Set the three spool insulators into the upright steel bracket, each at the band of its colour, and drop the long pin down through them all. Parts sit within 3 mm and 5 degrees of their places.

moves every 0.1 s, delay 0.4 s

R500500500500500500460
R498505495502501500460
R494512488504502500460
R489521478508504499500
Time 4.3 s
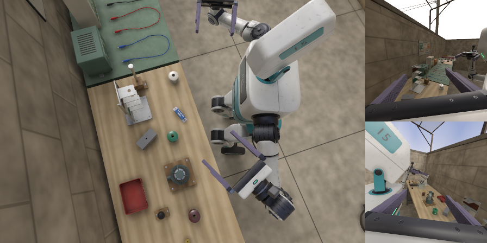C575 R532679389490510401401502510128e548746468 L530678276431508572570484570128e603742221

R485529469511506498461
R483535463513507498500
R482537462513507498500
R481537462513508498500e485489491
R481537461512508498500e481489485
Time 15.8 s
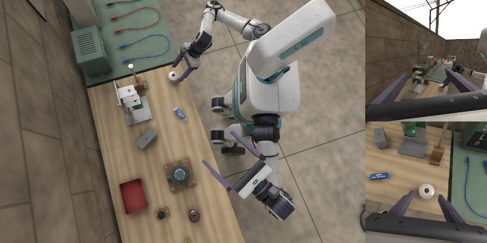C575 R492764386453586481462500593082e542736466 L530678276431508572570484570128e603742221

R493510497
R496506499
hold
R500500500
R500499500500500500460
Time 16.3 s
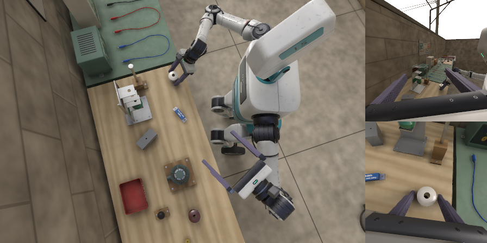C575 R487774384452586481463500593068e542741464 L530678276431508572570484570128e603742221

R500500500500500500460
R500500500500500500490
R500500500500500500490
R500500500500500500490
hold
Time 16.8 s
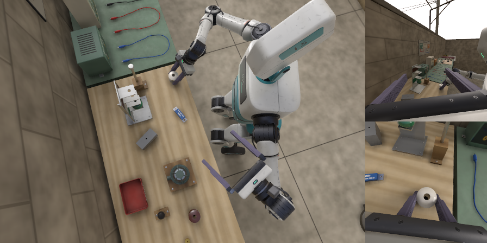C575 R486775384452586481463500593054e542742464 L530678276431508572570484570128e603742221

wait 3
R499491499
R497481497500499500500
R490474488500497500500
R483472478500495500500
R477474470500494500500
R474476465500494501500
R474475464
R475472464
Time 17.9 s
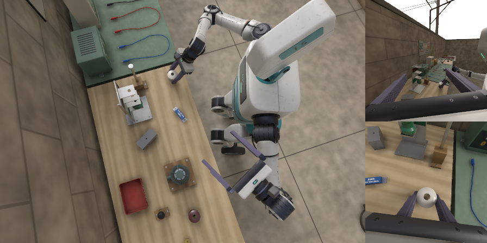C575 R484768382453586480461500592054e538739461 L530678276431508572570484570128e603742221

R477471464499502501500
R480470465499505501500
R483468466500508501500
R486468468500510501500
R486476474499508501500
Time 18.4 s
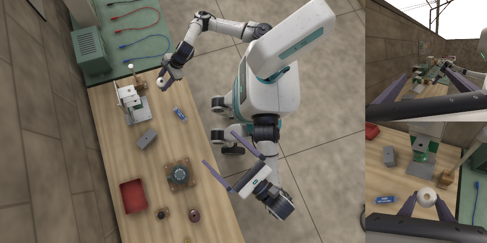C575 R471754364455586477454500589054e525729443 L530678276431508572570484570128e603742221

R485486483499505501500
R487493491
R492497496500501501500
R496499498
R498499499
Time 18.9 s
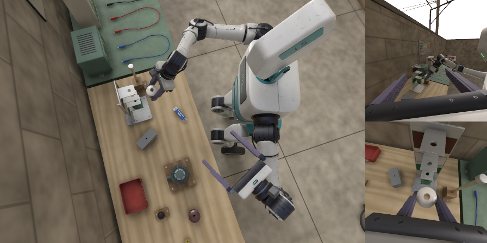C575 R462739346452586483466500594054e518716420 L530678275431508572570484570128e603742221

hold
hold
R492499497
R484499494
R480499493
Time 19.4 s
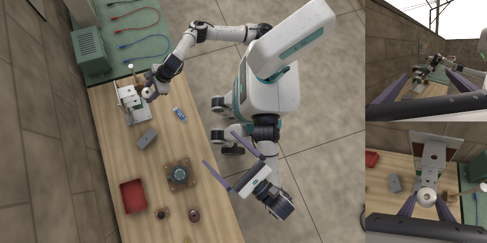C575 R457737344451586484469500595054e518713416 L530678276431508572570484570128e603742221

R480499493
R480499494
R481499494
R483499494
R486500495
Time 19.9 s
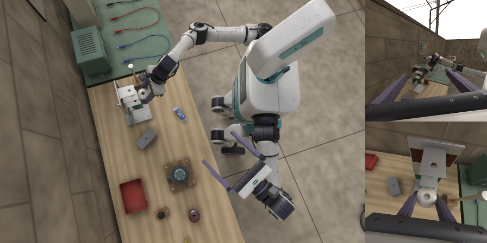C575 R452737341451586484469500595054e518712411 L530678276431508572570484570128e603742221

R491500497
R496501499500500500528
R499501500
hold
hold
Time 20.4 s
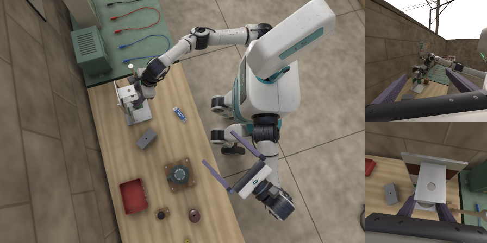C575 R442738338451586484469500595054e520708402 L530678276431508572570484570128e603742221

hold
hold
hold
hold
R509500503
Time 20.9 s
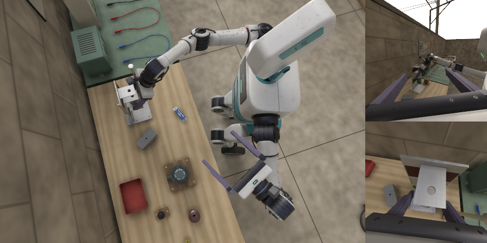C575 R441738338451586484469500595082e520708401 L530678276431508572570484570128e603742221

R520500506
R531500511
R538501513
R542508513500501501500e499520531
R543515511499502502500
R541520509499503503500
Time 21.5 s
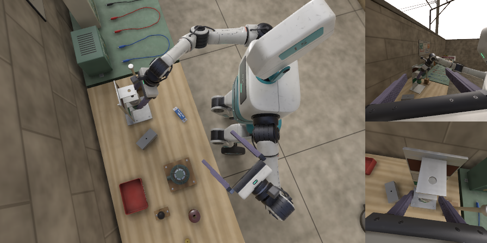C575 R447738340451586484469500595082e519710406 L530678276431508572570484570128e603742221

R538522507499504503500
R530518505499503503500
R520512503499502502500
R509507501
hold
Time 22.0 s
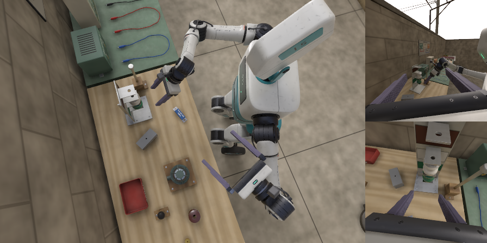C575 R469744346446583484472500596082e519720422 L530678276431508572570484570128e603742221

R500500500
hold
hold
hold
B500500502
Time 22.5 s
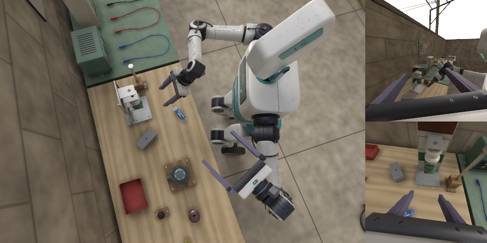C575 R476749347443581485474500597082e519725426 L530678276431508572570484570128e603742221

B499500509
B497500519
B495500530
R501500499 L501500499 B494500539
L501500499 B493500547
R500500499 B492499555
